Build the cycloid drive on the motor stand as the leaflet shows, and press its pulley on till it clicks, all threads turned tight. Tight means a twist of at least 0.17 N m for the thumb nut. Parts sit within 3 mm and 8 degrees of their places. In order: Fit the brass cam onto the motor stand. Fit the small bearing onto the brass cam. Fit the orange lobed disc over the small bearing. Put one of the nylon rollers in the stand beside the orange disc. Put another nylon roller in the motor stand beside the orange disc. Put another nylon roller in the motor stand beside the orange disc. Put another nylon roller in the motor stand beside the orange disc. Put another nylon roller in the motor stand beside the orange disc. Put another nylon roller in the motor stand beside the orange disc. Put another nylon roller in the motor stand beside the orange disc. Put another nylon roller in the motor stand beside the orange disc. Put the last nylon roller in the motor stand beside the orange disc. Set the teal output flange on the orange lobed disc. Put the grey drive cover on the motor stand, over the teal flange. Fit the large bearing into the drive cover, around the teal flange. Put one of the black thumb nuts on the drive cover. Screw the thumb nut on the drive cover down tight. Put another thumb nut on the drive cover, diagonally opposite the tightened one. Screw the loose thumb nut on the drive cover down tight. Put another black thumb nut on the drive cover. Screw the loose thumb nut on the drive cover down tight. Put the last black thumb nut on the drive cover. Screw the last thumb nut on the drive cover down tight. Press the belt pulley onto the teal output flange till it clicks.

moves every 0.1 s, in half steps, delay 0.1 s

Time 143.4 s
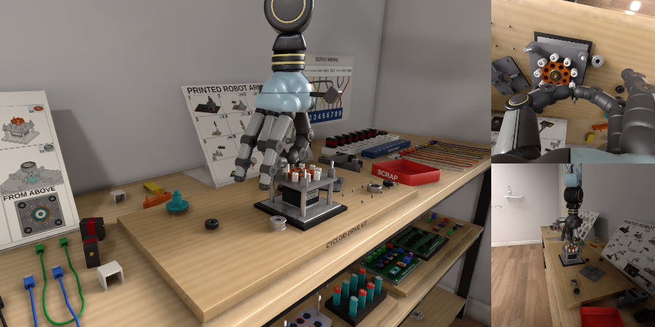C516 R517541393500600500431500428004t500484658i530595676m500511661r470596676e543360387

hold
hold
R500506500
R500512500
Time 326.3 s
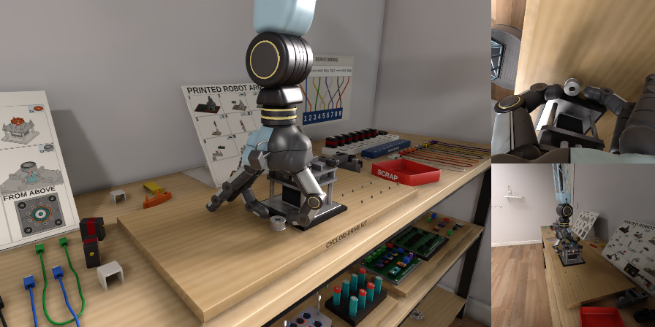C516 R511563376500600500412500548034t500470658i530625657m500527660r470623658e532380368

Rt500504500m500495500
Rt500503500m500495500
Rt500503500m500495500
Rt500503500m500495500
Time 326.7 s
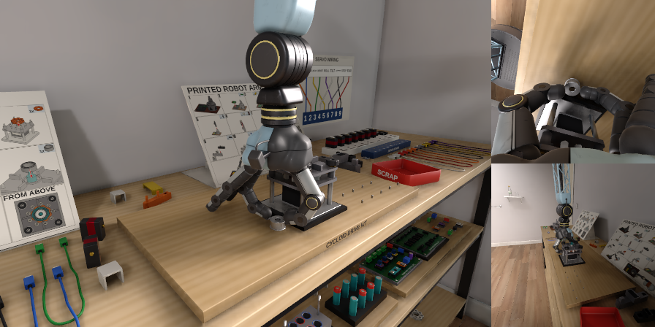C516 R511563376500600500412500548023t500475658i530625657m500521660r470624657e532380368

Rt500504500m500495500
Rt500500499m500497499
Rt500502498i500496503m500495497r500496503
Rt500503498i500494505m500493497r500494505
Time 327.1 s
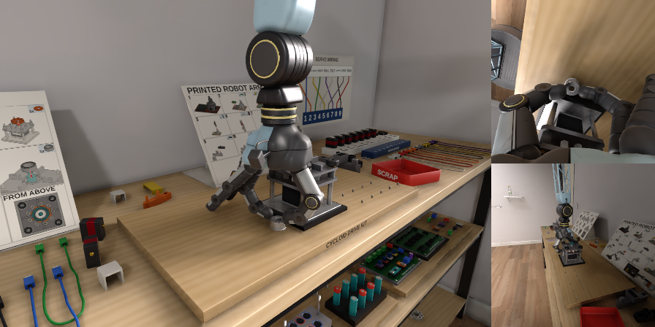C516 R511563376500600500412500548019t500476658i530624657m500519661r470624657e532380368

Ri500493506m500495498r500494505
Ri500495504r500495504
Ri500496503r500496504
Ri500497502r500497503
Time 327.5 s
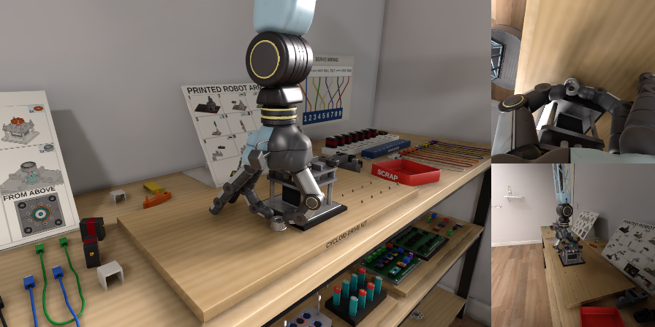C516 R511563376500600500412500548019t500476658i530617663m500518660r470618663e532380368

hold
R502496499r500501499
R502484499
R500462500
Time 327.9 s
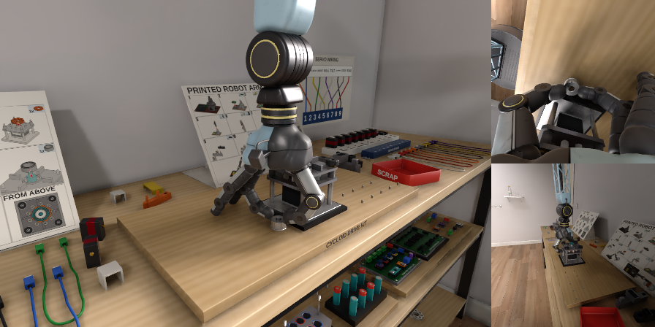C516 R512562376500600500412500548019t500476658i530615665m500518660r470616664e532380368

R500438500i500499501r500499500
R501412506
R506392512r500497502
R515384524
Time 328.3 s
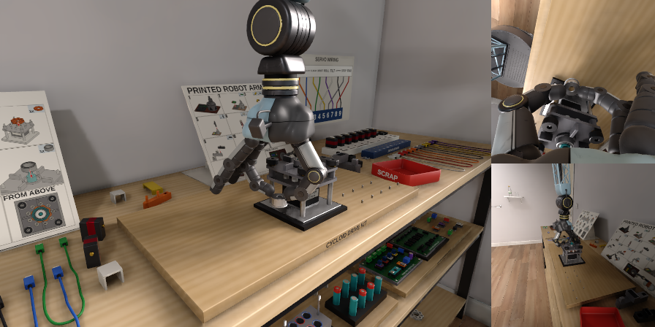C516 R512548377500600500412500548019t500476658i530614665m500518660r470615664e535369366

R525388534
R536410551
R544440567
R547476573
